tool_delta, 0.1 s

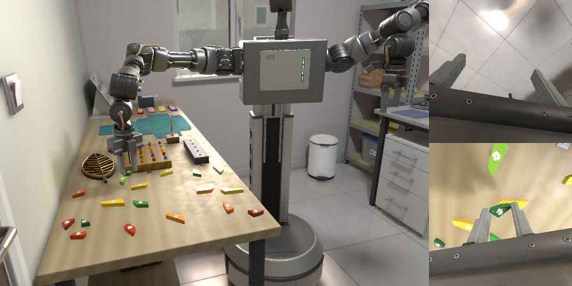R -309 439 1013, 0 100 0, 71 0 71, 35. L 636 277 1154, 0 100 0, 73 0 69, 110. Base. Camera 515, -1 33 94, 100 3 0

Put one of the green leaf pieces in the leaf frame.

R529493496500501456492 L500500500 B500500500
